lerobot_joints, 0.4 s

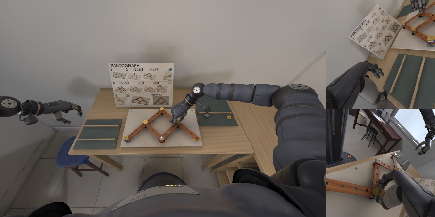R joints 77 49 -102 97 115 -54 -74, 443 -151 73, 0 -1 -100, -30 95 -1, 17, tips 14 31 124, 24 62 124, 7 64 124, -10 43 56, -22 42 50. L joints 100 80 -118 95 116 -41 -43, 501 412 152, 0 0 -100, -74 68 0, 41, tips 15 -19 124, 24 -75 125, 6 -75 125, -10 -40 65, -21 -39 59. Torso joints 737. Base. Head -9 53. Camera 123 -11 641, 60 -9 -80, -15 -99 0
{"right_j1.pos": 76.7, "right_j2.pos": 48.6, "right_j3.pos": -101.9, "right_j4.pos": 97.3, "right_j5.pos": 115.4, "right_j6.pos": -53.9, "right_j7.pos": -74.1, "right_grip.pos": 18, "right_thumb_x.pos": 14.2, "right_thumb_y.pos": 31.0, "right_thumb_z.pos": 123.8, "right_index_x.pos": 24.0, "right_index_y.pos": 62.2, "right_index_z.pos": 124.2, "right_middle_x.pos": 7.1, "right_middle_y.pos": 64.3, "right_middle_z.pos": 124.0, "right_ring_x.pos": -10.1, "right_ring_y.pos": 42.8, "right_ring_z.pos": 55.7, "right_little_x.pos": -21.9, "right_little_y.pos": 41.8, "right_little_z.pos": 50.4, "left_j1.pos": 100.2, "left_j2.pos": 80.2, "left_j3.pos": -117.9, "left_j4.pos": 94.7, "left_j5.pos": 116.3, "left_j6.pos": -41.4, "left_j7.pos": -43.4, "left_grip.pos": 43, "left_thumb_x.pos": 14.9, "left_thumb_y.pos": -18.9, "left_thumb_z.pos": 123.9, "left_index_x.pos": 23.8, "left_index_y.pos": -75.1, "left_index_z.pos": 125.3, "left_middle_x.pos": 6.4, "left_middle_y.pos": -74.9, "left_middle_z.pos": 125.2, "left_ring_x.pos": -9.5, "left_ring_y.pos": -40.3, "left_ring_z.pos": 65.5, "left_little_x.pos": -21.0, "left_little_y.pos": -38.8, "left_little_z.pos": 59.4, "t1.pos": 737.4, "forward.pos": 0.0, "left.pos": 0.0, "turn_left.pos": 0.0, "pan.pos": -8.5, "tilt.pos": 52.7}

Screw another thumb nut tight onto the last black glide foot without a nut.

{"right_j1.pos": 83.3, "right_j2.pos": 55.0, "right_j3.pos": -113.8, "right_j4.pos": 110.4, "right_j5.pos": 91.9, "right_j6.pos": -29.6, "right_j7.pos": -26.0, "right_grip.pos": 3, "right_thumb_x.pos": 17.3, "right_thumb_y.pos": 56.5, "right_thumb_z.pos": 114.0, "right_index_x.pos": 22.0, "right_index_y.pos": 51.6, "right_index_z.pos": 120.4, "right_middle_x.pos": 6.0, "right_middle_y.pos": 51.6, "right_middle_z.pos": 118.7, "right_ring_x.pos": -10.6, "right_ring_y.pos": 42.4, "right_ring_z.pos": 56.0, "right_little_x.pos": -21.2, "right_little_y.pos": 41.0, "right_little_z.pos": 51.2, "left_j1.pos": 100.2, "left_j2.pos": 80.1, "left_j3.pos": -117.9, "left_j4.pos": 94.6, "left_j5.pos": 116.3, "left_j6.pos": -41.5, "left_j7.pos": -43.2, "left_grip.pos": 43, "left_thumb_x.pos": 15.0, "left_thumb_y.pos": -18.7, "left_thumb_z.pos": 123.9, "left_index_x.pos": 23.8, "left_index_y.pos": -75.4, "left_index_z.pos": 125.2, "left_middle_x.pos": 6.4, "left_middle_y.pos": -75.0, "left_middle_z.pos": 125.1, "left_ring_x.pos": -9.6, "left_ring_y.pos": -40.3, "left_ring_z.pos": 65.2, "left_little_x.pos": -21.4, "left_little_y.pos": -39.5, "left_little_z.pos": 58.7, "t1.pos": 736.8, "forward.pos": 0.0, "left.pos": 0.0, "turn_left.pos": 0.0, "pan.pos": -8.5, "tilt.pos": 52.7}
